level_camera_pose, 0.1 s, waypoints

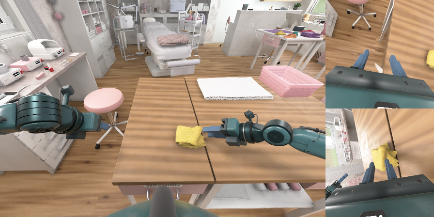R 184 407 335, -66 58 48, 66 75 0, 30. L -234 342 305, 2 82 57, 100 -2 0, 60. Base. Head 0 40. Camera 1282, 0 64 77, 100 0 0
R546602334434558548566575500030 L442585326502582557600498500060 B500500500 E500500

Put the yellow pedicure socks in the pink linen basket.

R545600334440564548572570498068 L441585326 E498500
